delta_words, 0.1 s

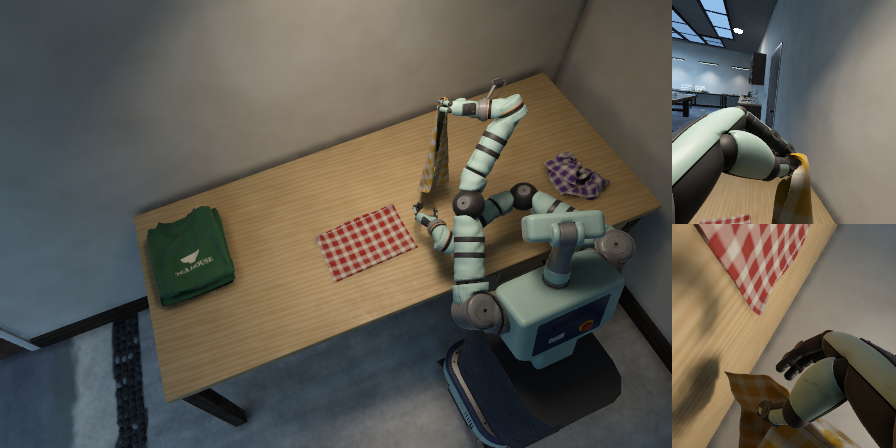R 198 1487 920, 32 39 86, -94 0 35, 36, tips 13 16 104, 18 64 105, 3 65 105. L 215 1070 1027, -58 47 66, 81 34 47, 0, tips 11 -35 105, 18 -40 105, 4 -39 106. Base. Camera 2394, -8 86 50, 100 9 0

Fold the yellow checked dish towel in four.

R left 2 down 7 away 3 tipaway 1 close 11t501509499i500493500m500496500 L right 0t506467482i495521488m500512492
